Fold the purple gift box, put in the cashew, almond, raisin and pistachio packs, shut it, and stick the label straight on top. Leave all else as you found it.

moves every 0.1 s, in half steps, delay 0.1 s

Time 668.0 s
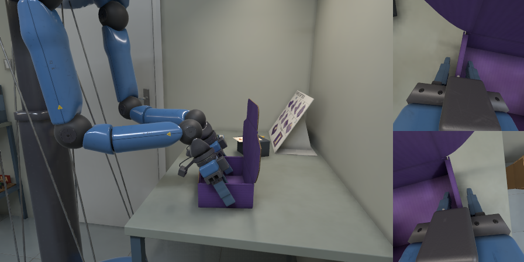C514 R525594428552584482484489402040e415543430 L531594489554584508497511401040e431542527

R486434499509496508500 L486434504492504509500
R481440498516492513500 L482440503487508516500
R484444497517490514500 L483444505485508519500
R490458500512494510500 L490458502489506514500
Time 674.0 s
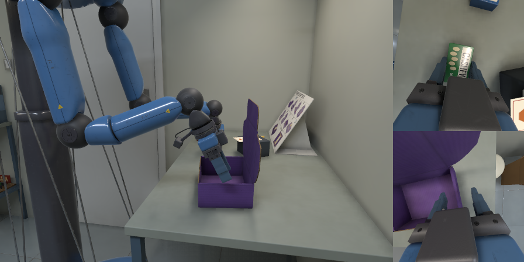C514 R521576428544590495490500400060e417542429 L522599568503591541600500492054e440541537

L500414497500502500500
L498402480500510500500
L497412459500518500500
L499436432500530500500
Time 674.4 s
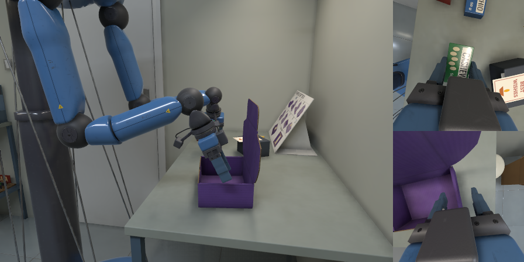C514 R521576428544590495490500400060e417542429 L521583565506591540599500487054e439541537

L501464410500542500500
L500482399502546501500
L499490396500548500500
L499492396499548502500
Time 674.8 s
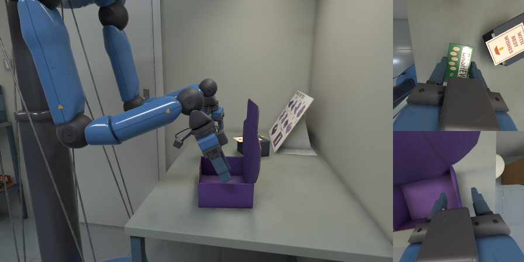C514 R521576428544590495490500400060e417542429 L521575545518591537590500457054e435542534

L498494395499548502500
L499494393500548500500
L499492393500548500500
L499492393498548499500
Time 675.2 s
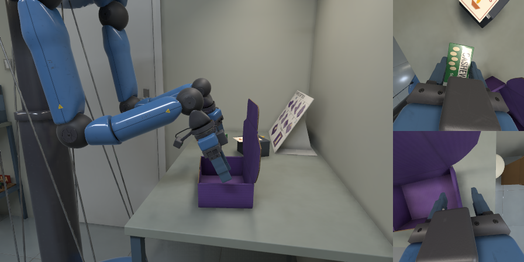C514 R521576428544590495490500400060e417542429 L521574522529591529569501428054e431542531

L499494393497548500500
L499496393499548502500
L503496392500548500500
L505502393498550499500
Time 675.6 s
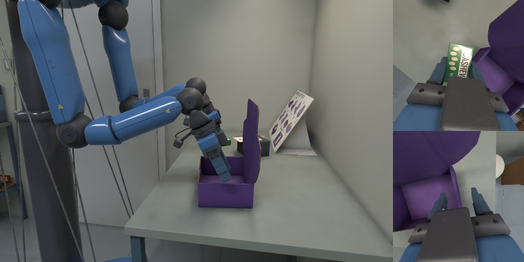C514 R521576428544590495490500400060e417542429 L521573499537591516539501408054e432542528

L508506393498550499500
L512512394499548502500
L516514402499546502500
L510510441500528500500
